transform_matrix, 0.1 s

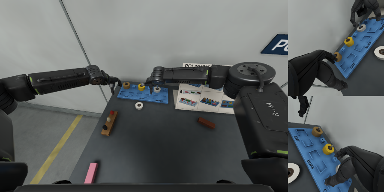R 604 -38 107, 1 1 -100, 98 22 1, 66, tips 12 0 105, 20 78 105, 6 79 105, -8 33 55, -18 33 50. L 587 179 120, 2 -1 -100, -93 38 -2, 66, tips 13 0 105, 20 -79 106, 6 -79 105, -8 -34 55, -18 -33 50. Base. Head 0 48. Camera 134 1 558, 67 0 -75, 0 -100 0
right matrix: -0.218 0.976 0.010 0.604 0.976 0.218 0.006 -0.038 0.004 0.011 -1.000 0.107; gripper: 0.066; thumb: 0.012 0.000 0.105; index: 0.020 0.078 0.105; middle: 0.006 0.079 0.105; ring: -0.008 0.033 0.055; little: -0.018 0.033 0.050
left matrix: -0.375 -0.927 0.021 0.587 -0.927 0.375 -0.005 0.179 -0.003 -0.021 -1.000 0.120; gripper: 0.066; thumb: 0.013 0.000 0.105; index: 0.020 -0.079 0.106; middle: 0.006 -0.079 0.105; ring: -0.008 -0.034 0.055; little: -0.018 -0.033 0.050
base: 0.000 0.000 0.000
head: -0.001 0.838

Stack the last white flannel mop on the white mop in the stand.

right matrix: -0.285 0.958 0.000 0.580 0.958 0.285 -0.003 -0.017 -0.003 0.000 -1.000 0.105; little: -0.017 0.033 0.050
left matrix: -0.485 -0.874 0.002 0.532 -0.874 0.485 0.001 0.191 -0.002 -0.001 -1.000 0.122; gripper: 0.067; thumb: 0.013 0.001 0.105
